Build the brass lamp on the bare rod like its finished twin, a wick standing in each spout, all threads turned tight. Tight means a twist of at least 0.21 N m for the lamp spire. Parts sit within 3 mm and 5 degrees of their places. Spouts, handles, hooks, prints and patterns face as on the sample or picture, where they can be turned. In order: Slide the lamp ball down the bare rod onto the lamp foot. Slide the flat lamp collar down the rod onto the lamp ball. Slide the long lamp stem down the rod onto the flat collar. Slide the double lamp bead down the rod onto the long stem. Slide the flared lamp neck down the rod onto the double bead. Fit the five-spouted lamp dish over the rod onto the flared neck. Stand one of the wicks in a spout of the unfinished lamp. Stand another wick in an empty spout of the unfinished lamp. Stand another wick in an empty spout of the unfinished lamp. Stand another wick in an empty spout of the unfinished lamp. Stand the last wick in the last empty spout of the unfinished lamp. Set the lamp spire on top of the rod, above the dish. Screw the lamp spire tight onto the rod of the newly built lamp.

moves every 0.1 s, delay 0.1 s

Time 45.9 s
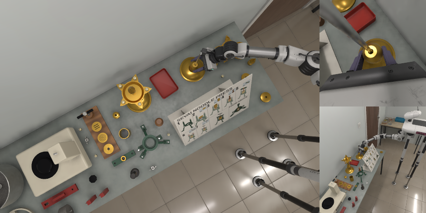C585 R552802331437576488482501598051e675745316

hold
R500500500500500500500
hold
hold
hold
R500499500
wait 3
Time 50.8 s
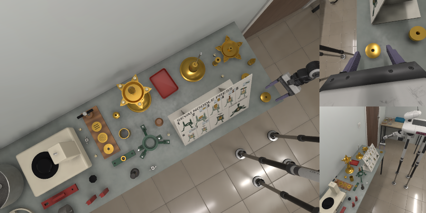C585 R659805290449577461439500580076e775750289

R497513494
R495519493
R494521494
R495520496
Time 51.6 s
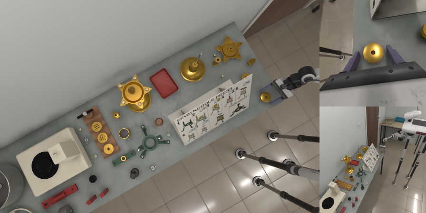C585 R656817287449577461439500579076e772756290

hold
R500500500
hold
R500500500500500500468
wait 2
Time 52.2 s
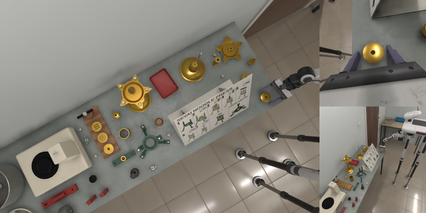C585 R656818286449577461439500579074e772756290

hold
hold
hold
R500499500
R501493501
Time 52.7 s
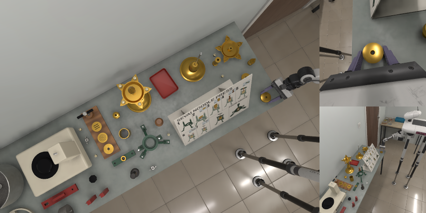C585 R656818286449577461439500579057e772756290

R503484503
R503472506
R499463511500502500500
R487462519500504500500
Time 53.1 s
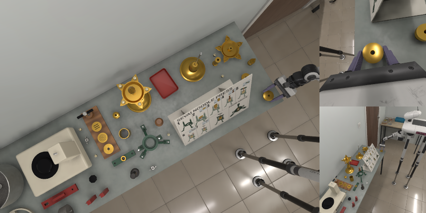C585 R656807289449577462440500580057e773750291

R476465526499506501500e483492520
R468467531499507501500e476494525
R465468533499508501500
R464469533500509500500
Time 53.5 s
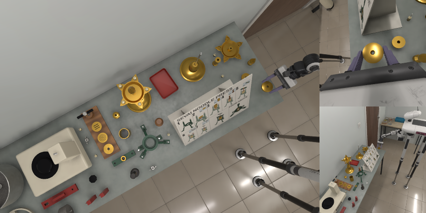C585 R645794302446577467448500585057e764746301

R464470533500509500500
R464470533500509501500
R463470533500508501500
R462469530500508501500
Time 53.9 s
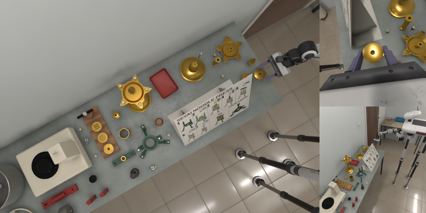C585 R630781316442577474459500591057e751739312

R460469526500509500500
R457469521500509500500
R455469515500509500500
R454470510499508501500
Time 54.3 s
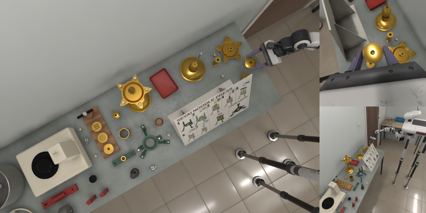C585 R612769326439577482471500596057e736730320

R453470506499508501500
R452471504500508500500
R451471503500509500500
R452470503500509500500
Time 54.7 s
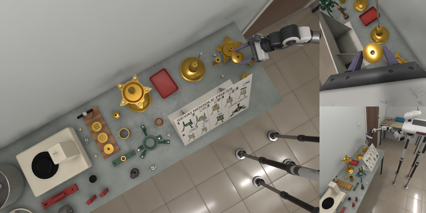C585 R592757329438577489483500598057e717720323

R453471503500508500500
R456473503500507500500
R461477503500507501500
R471483503500505501500
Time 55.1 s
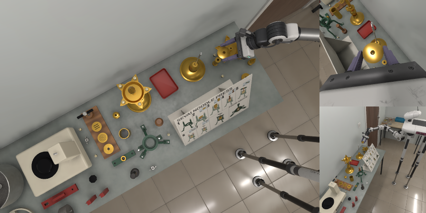C585 R573745330436577496494500600057e699711323

R481488502500504500500
R489493502
R494496501
R497498500
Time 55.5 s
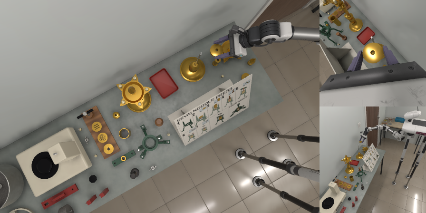C585 R567742331436577498497500600057e693709321

hold
hold
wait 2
R494501500
R486502500
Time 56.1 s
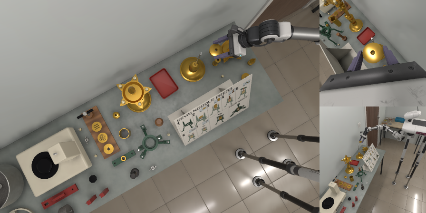C585 R566741331436577498497500600057e692709321

R476504499
R471505499
R473506499500501500500
R480507500
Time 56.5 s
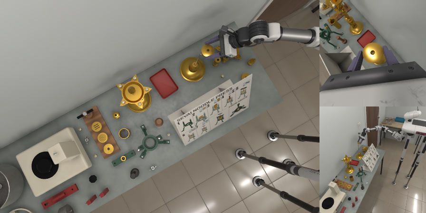C585 R555743331436577498497500600057e681710319

R490508500
R496508500
R500508500
R500510500
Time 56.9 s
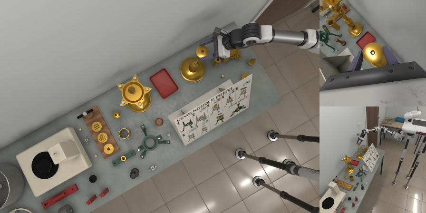C585 R552747331436577499498500600057e678712318

R501517500
R501523500
R501529500
R501534500
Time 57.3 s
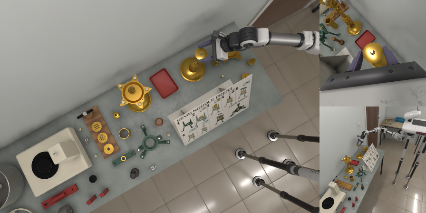C585 R552756331436577499498500600057e679716319

R501536500
R501537500
R501536500
R501536500
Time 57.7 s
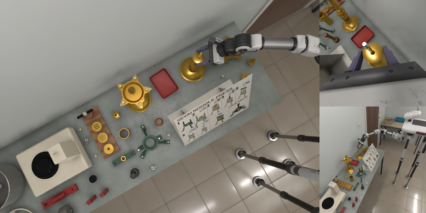C585 R552771331436577499498500600057e679724320

R501536500
R500536500
R500533500
R500528500
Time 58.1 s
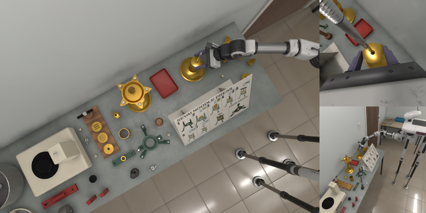C585 R552786331436577498497500600057e678731319

R501520500
R501513500
R500507500
R500505500
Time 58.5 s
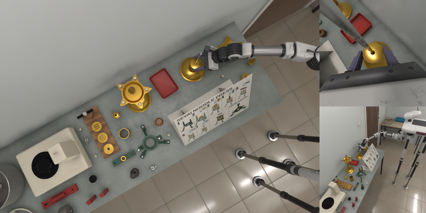C585 R552792331436577498497500600057e678735319

hold
hold
R500500500
hold
R500500500500500500500
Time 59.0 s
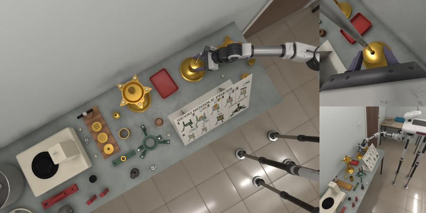C585 R552792331436577499497499600057e678735319

hold
R500500500500500500515
hold
hold
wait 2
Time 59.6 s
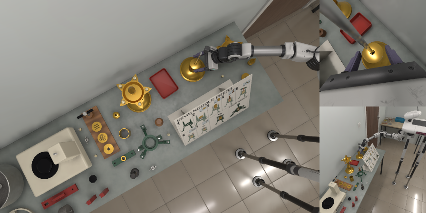C585 R552792331436577499497500600072e678735319

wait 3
R506498500
R513495500500500500478
R521490501500501500500
R525487500500502499500
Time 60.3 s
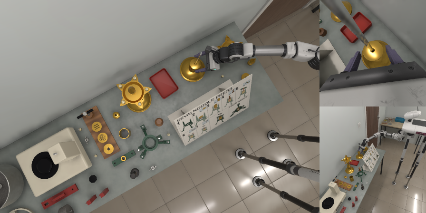C585 R556791331436577499498500600072e683733321

R529490500500507495500
R532495500499511492500
R540503506499512493500
R547509513499511495500
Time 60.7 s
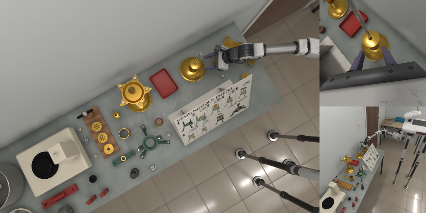C585 R569788331442581506509500600050e693724323

R547512516499510496500
R539510513499509496500
R525508508499507496500
R513505504499506497500
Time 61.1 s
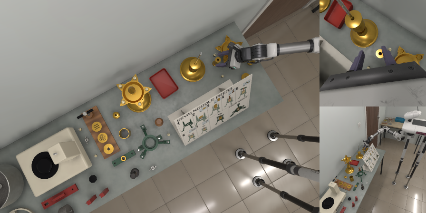C585 R586792336447584512522500597050e704722324

R505503501499504498500
R502502500
R501501500500501499500
hold
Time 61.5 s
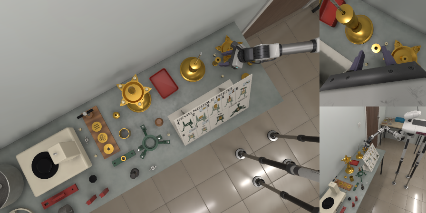C585 R589793337450586515528500596050e705722324

hold
hold
hold
R497506503
R495512506
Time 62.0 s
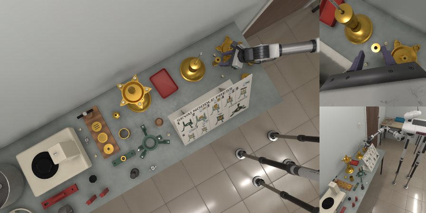C585 R589793338451586515529500596050e705722324

R494519507
R494521507
R495520504
R496517502
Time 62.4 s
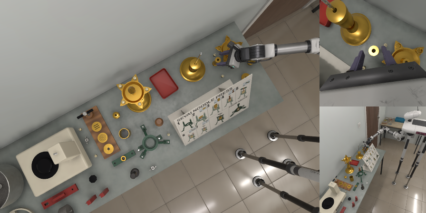C585 R587801340451586515529500596050e701727324

R497511501
R498507500
hold
R500501500
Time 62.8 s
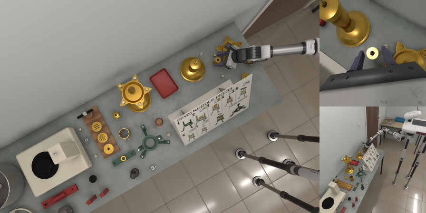C585 R586805341451586515529500596050e700729324

hold
hold
R500500500500500500469
hold
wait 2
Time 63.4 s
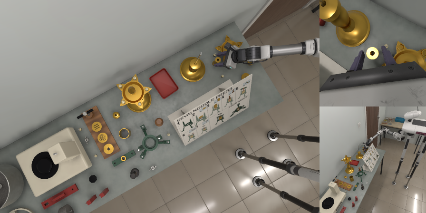C585 R586805341451586515529500596040e700729324

hold
hold
R501496500
R503489499
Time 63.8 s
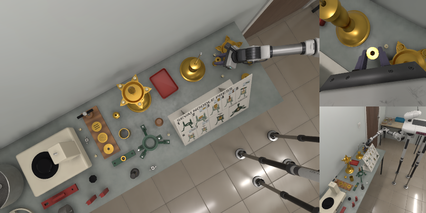C585 R586805341451586515529500596031e700729324

R504478498
R505468497
R501458496500502500500
R494453493500504500500
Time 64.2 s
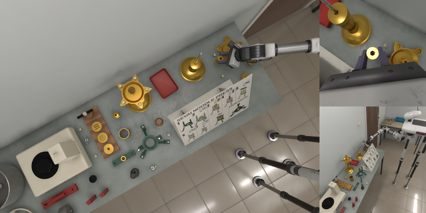C585 R587793340451586516530500595031e703722324

R486451490500505500500
R481450488499506500500
R479450488499507500500
R479450488500507500500
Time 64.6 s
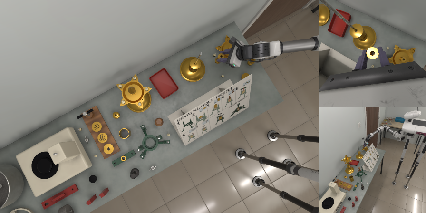C585 R580773335453586519538500592031e697711322

R480450488500507500500e478470490
R480450488500507500500e477470488
R479450488500507500500
R479451488500507500500
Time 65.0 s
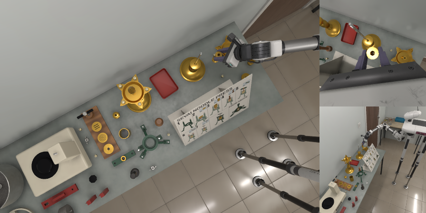C585 R572752331455586525548500588031e688699318

R480453489500506500500e476483487
R483457490500506500500e477493490
R486466493500505500500
R490476495500503500500e485498494
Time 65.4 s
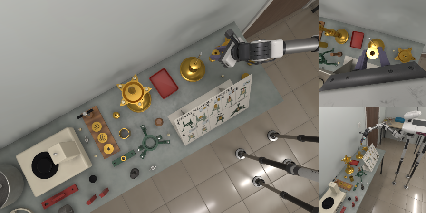C585 R564734327457586528555500584031e678694313

R493484497500502500500e490502497
R496490498e493505499
R498495499500501500500e496504500
hold
